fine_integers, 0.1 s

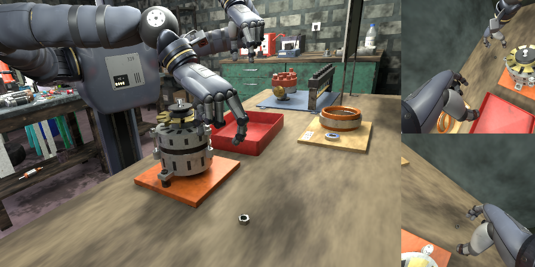R 663 -55 166, 1 0 -100, 97 25 1, 70, tips 15 4 124, 24 89 126, 6 89 126, -10 41 66, -22 39 59. L 511 179 274, 0 0 -100, -97 25 0, 45, tips 15 -6 125, 15 -87 125, 6 -44 74, -10 -40 66, -21 -39 60. Camera 1002 -344 345, -75 55 -37, 62 78 -9
66309,-5529,16575,19195,24822,80,7010,1465,392,12422,2374,8903,12565,630,8902,12551,-1034,4054,6590,-2187,3891,5921,51143,17907,27362,19194,-24815,-22,4452,1499,-603,12455,1512,-8747,12517,626,-4363,7377,-981,-4000,6644,-2135,-3905,5966

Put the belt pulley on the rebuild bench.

64271,-5267,18656,18997,25015,-51,7017,1472,396,12424,2371,8923,12563,626,8921,12553,-1044,3980,6509,-2159,3887,5930,51138,17924,27370,19197,-24821,-14,4453,1499,-632,12456,1517,-8752,12515,627,-4364,7388,-985,-4065,6618,-2075,-3883,5970
